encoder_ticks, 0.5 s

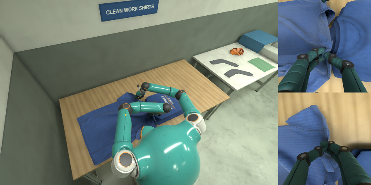R joints 68 45 -52 91 61 -79 147, 569 -135 80, 31 13 -94, -2 -99 -15, 0, tips 0 -2 145, 12 -3 143, -12 6 148. L joints 101 -1 -83 91 -116 99 19, 344 -154 104, 45 15 -88, -2 -98 -18, 0, tips 0 7 145, 12 -6 148, -12 -6 148. Torso joints 476. Base. Camera -116 265 1099, 55 -34 -76, -48 -88 4
2816,2555,1457,3083,2739,1144,3721,0,0,-2,145,12,-3,143,-12,6,148,3202,2035,1101,3085,728,3177,2265,0,0,7,145,12,-6,148,-12,-6,148,476,0,0,2048

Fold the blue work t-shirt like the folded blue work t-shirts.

2721,2620,1558,3107,2841,1266,3648,0,0,24,126,12,-16,135,-12,-21,133,3227,2002,1093,3036,762,3187,2243,0,0,-21,127,12,18,134,-12,20,133,476,0,0,2048
